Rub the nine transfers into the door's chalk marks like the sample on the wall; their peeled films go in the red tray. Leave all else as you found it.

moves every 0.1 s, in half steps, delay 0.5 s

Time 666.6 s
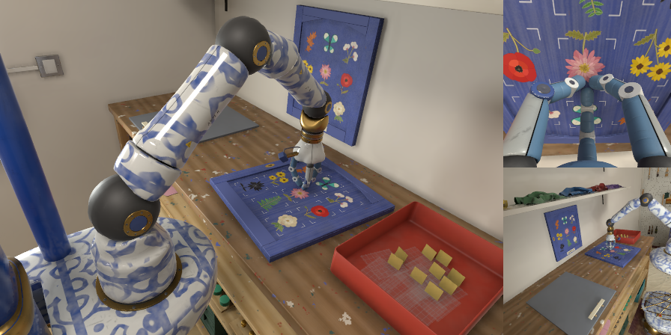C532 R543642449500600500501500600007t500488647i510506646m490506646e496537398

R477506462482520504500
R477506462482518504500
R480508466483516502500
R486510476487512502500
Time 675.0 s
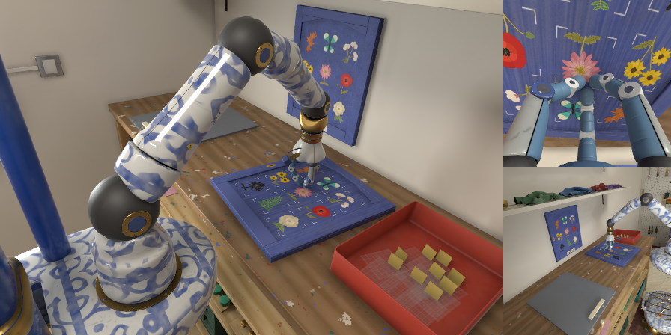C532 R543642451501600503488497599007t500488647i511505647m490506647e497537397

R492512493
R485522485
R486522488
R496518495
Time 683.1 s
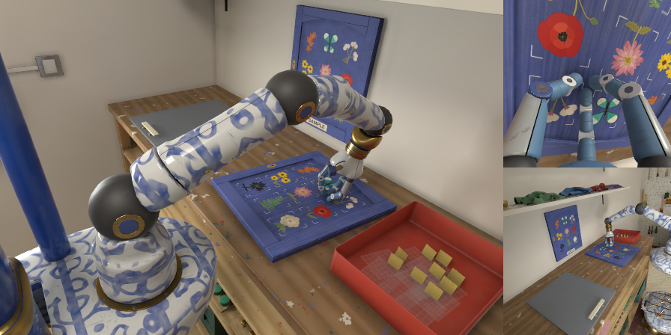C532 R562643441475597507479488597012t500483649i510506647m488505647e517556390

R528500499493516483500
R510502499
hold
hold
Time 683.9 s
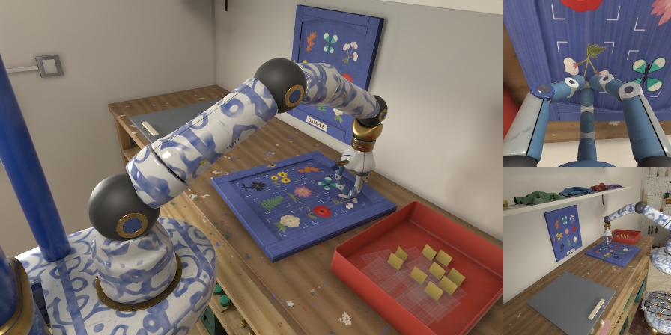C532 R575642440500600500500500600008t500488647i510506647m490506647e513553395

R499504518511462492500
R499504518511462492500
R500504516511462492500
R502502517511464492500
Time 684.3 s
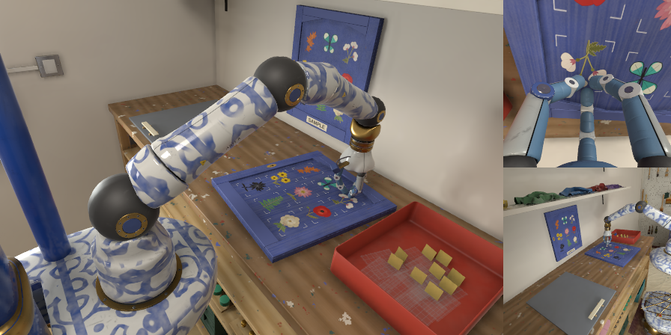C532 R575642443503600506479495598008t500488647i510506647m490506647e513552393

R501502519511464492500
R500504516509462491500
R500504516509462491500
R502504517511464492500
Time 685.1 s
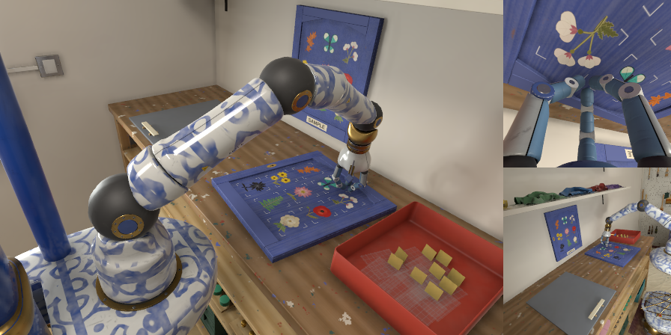C532 R575643450506597522433487573008t500488647i510506647m490506647e516551387

R502512496500500500500
R502508496
R503506495
R503506495
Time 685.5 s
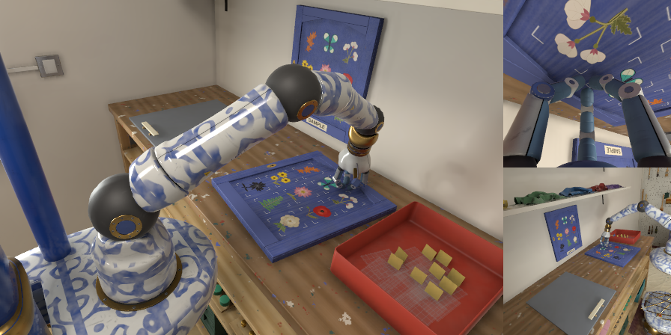C532 R575645453504596527422486561008t500488647i510506647m490506647e518553385

R504506493
R502506492t500497501
R502506492t500496502i502499501
R503504495t500495502
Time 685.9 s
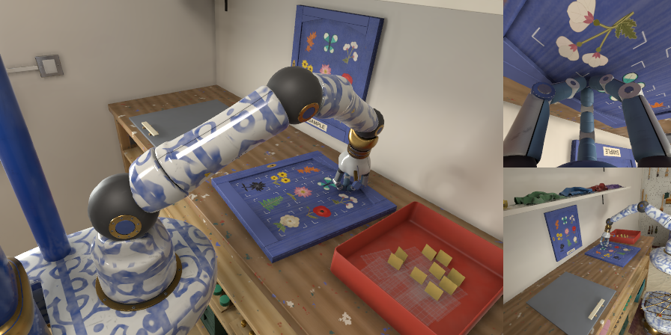C532 R576646452505596528422486561006t500490646i509506646m490506647e518554384

R503504495
R504504493t500495502i502499501
R503496495
R501486498497504501500e487486507
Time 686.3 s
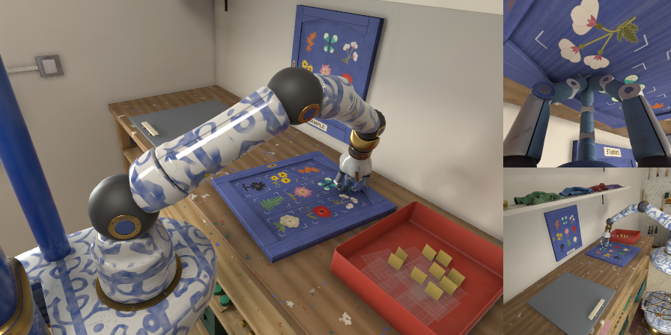C532 R576646451504596528422486561005t500491646i509506646m490506647e519554384

R499486497495516504500e482482515
R498492492493528505500t500502499i500500499e481482517
R498498487492534507500i499501499
R498500487489534508500
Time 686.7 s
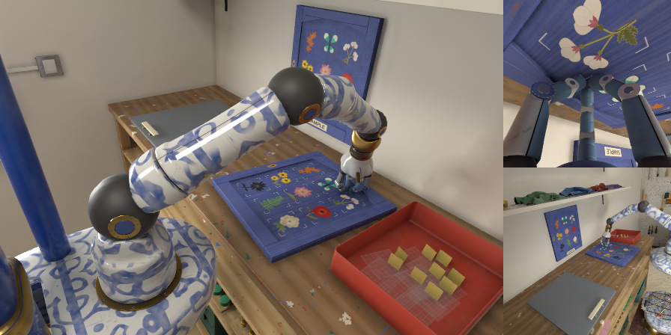C532 R577645450504596528422486561008t500488647i510505647m490506647e519553383

R498500487489534508500
R498502487490534506500t500501500
R498500487492534507500
R498500487492534507500
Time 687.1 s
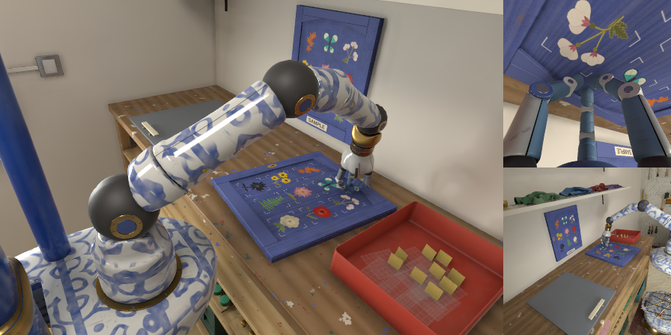C532 R577643448506597523434487574008t500487647i510505646m490506647e516551386

R499502486489534508500
R496502486489534508500
R498502487490534506500
R499500486490534506500
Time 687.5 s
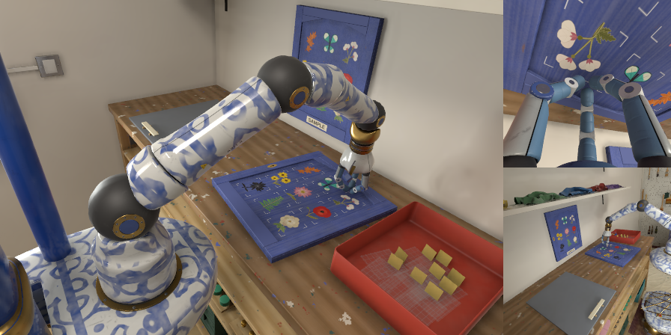C532 R576643445505599514455489589007t500488647i510506646m490506647e514551390

R499502486491534509500
R498502487492532507500
R499502493494520503500
hold
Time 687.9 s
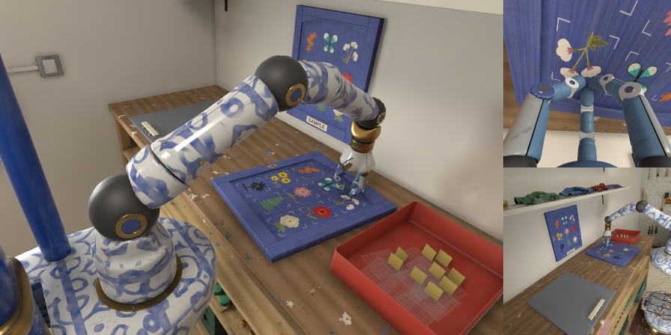C532 R576642442504600506479495598007t500489647i510506646m490506647e513552393

hold
hold
R490512490
R482522483500502500500
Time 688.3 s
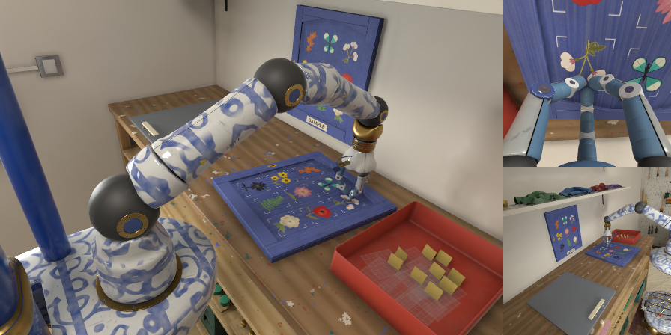C532 R575642440500600500500500600007t500489647i510506646m490506647e513553396

R484522487
R494516494
R500514500
R500514500
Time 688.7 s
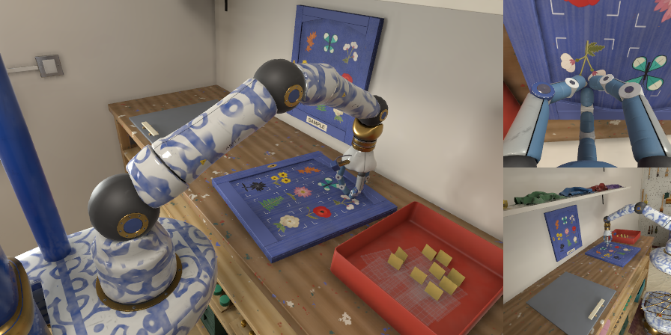C532 R575643439500600500500500600007t500489647i510506646m490506647e512553396

R500516500
R500518500
R502518501t500498501
R503518504i501499501
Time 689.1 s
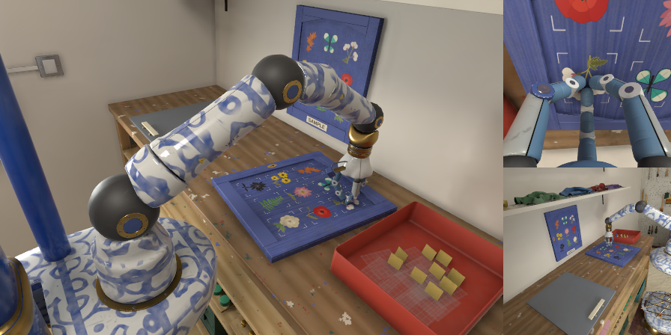C532 R573646438500600500501500600007t500489646i510506646m490506646e512552395

R506516506
R508516507
R510514508m500500501
R505512507i500502501
R498512504t500497502
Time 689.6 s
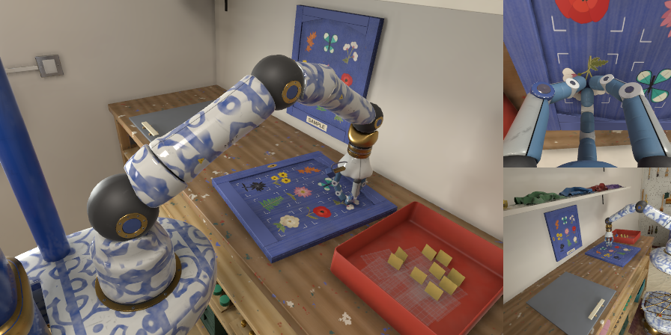C532 R573646438501600500501500600006t500490646i510506646m490506646e512552395

R492510502m498501501
R488510498t500497502i501503501
R487510495t500496502m498502501
R488510493
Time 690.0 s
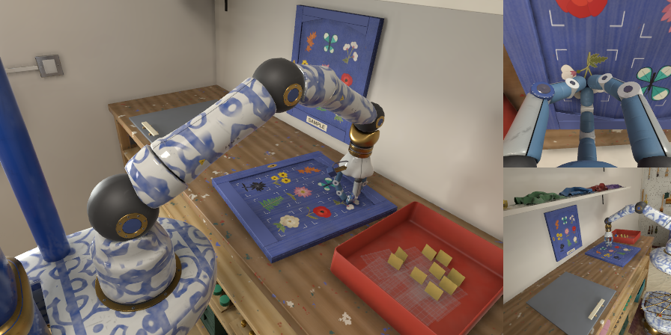C532 R574646439500600500501500600004t500490646i509504646m491505646e513554396

R489512492t500495502i503501501
R492512489m499501501
R499512490i503501502
R506512494t500495502
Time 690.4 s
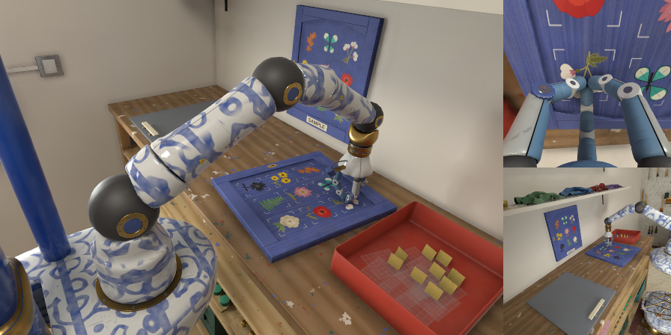C532 R573646439501600500501500600005t500490646i509506646m490505646e512552395

R508512498
R511512501
R511512504i501501501
R507510504i500501501
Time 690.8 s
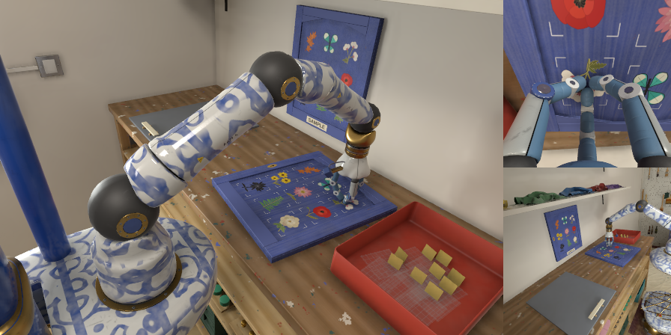C532 R571646437501600500501500600007t500489646i510506646m490506647e511550394

R503508504
R499504502t500498501
R501496503t500499501i500501500
R511488506t500500501m500499500
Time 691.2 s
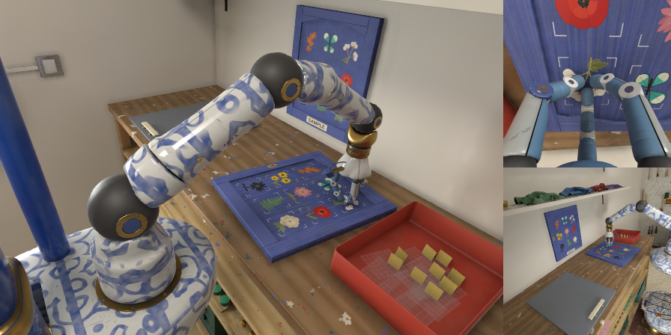C532 R573646437500600500501500600009t500487647i511506647m490506647e512551395

R518480510t500502499m501499499
R514486508t500503499i499500499
hold
hold
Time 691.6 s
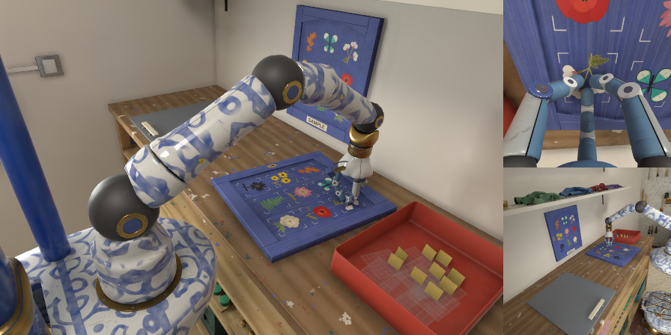C532 R573645438500600500501500600010t500486647i511506648m489506647e512552395

hold
R498458499t500495499i505502500m495503500
R492416498t500489499i510505500m490506500
R464406494t500484500i514508500m486508500
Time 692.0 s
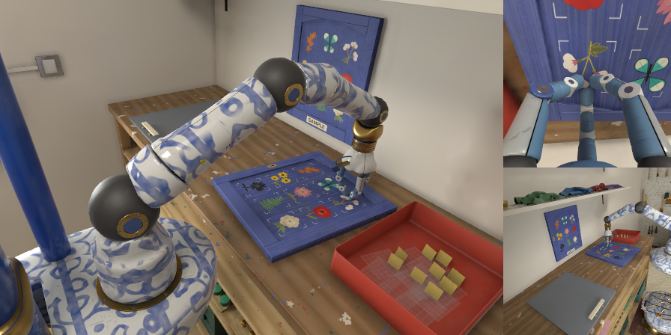C532 R575642439500600500501500600008t500488647i510506647m490505647e513553395

R436426492t500483500i516509500m484509500
R414442490t500482500i517509500m484510500
R404452488t500484500i515509500m485509500
R399458488
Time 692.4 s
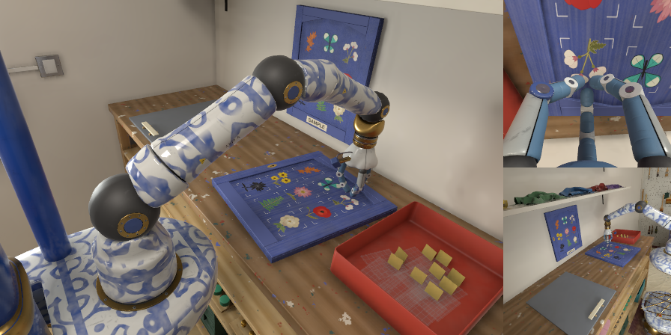C532 R574631439501600500501500600020t500481646i515509646m485509646e511549394

R398458487
R398458487
R399460485
R399460485
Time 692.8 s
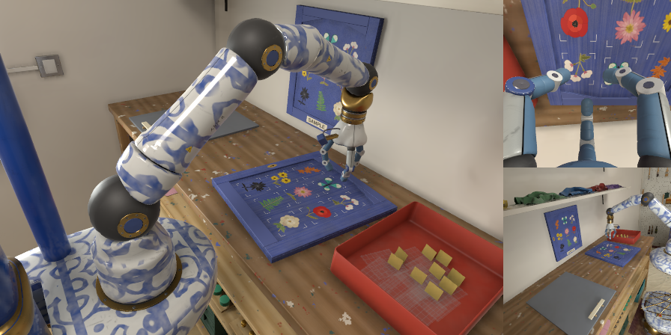C532 R559620437501600500501500600058t500462647i532518647m468518646e498533389

R399460485
R398458487
R406462488
R440478492
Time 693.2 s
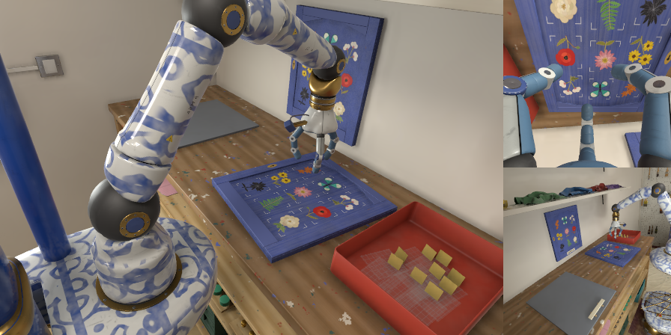C532 R538611434501600501501499600070t500457647i537522646m463521646e482521382

R476494498
hold
R500502500499498502500
hold
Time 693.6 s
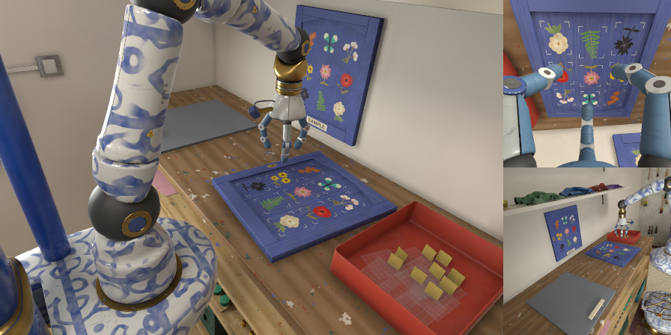C532 R518602432501600501501499600070t500457647i537522646m463521646e467513373

hold
R518524510t500503500i498498500m502499500
R532542520t500508500i493496500m507496500
R541552525t500512500i490494500m510494500
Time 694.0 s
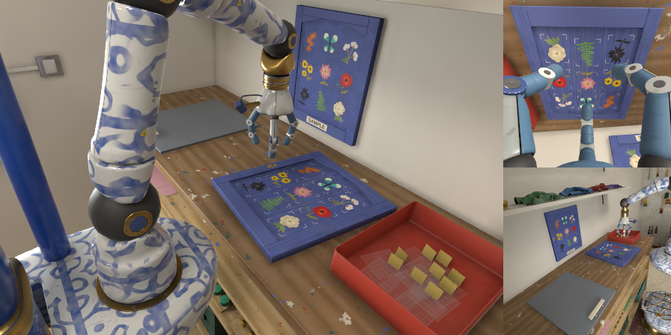C532 R515600431500600500501500600070t500457647i537522646m463521646e465513372

R541552525t500512500i490494500m510494500
R539552524t500512500i490494500m510494500
R539550524t500512500i490494500m510494500
R539550524t500512500i490494500m510494500
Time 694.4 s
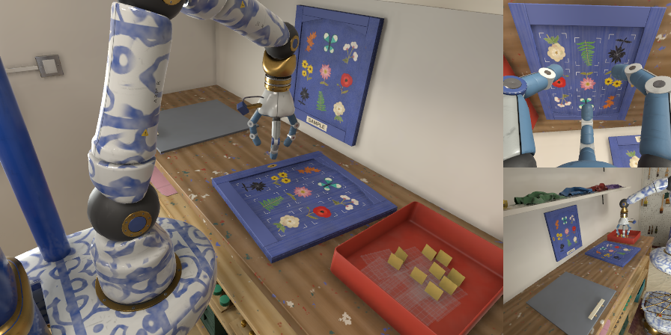C532 R518604433500600500500500600065t500460647i535520646m465520646e469514375

R539550524501502498500t500512500i490494500m510494500
R539552524t500506500i490494500m510494500
R539550524t500506500i495497500m505497500
R540550522i495497500m505497500
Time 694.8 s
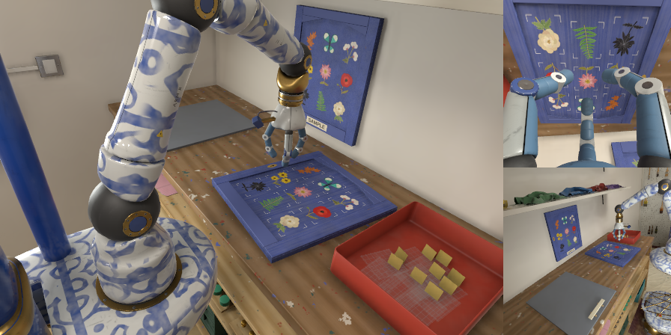C532 R526615438500600500500500600036t500475647i523513647m477513647e478519383

R540550522t500507497i492496496m507496496
R536550522t500501500i498499500m502499500
R531548519
R520542513
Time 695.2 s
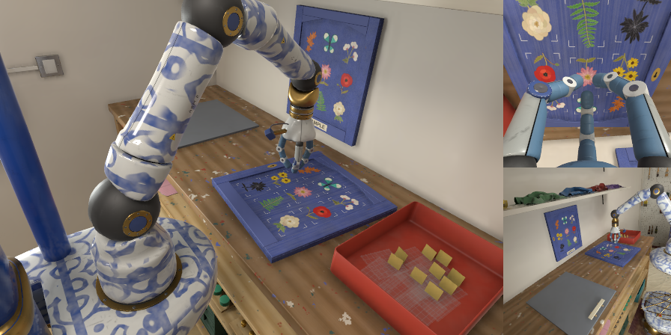C532 R536626444500600500501500600011t500487647i512507647m488507647e487526390

R509536505502500501500
R502530501
R498528499
R498518499
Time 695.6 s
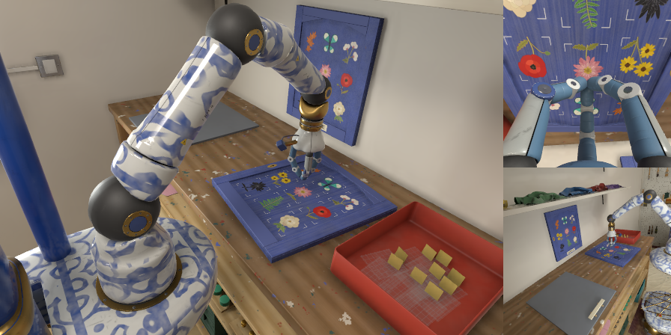C532 R542635448500600499501501600005t500490646i509505646m491505646e494534396

hold
hold
hold
hold
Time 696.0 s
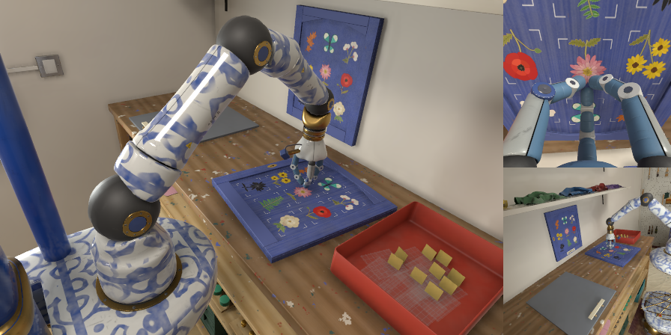C532 R543642448499600500501500600006t500489647i510506647m490506647e497537397

R489512496
R480522491
R483522493
R495518497
R498516499
R500514500
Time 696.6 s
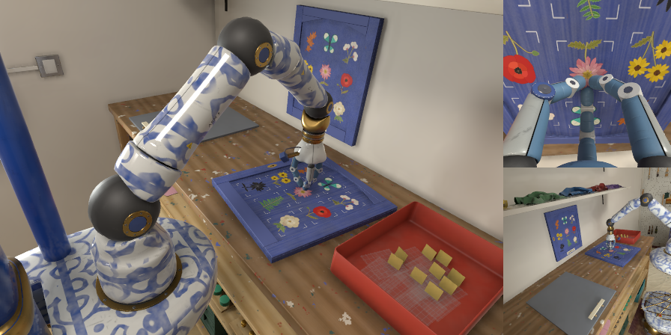C532 R543643448500600500501500600006t500489647i510506647m490506647e497537397

R500516500t500499500
R500518500
hold
R500520500
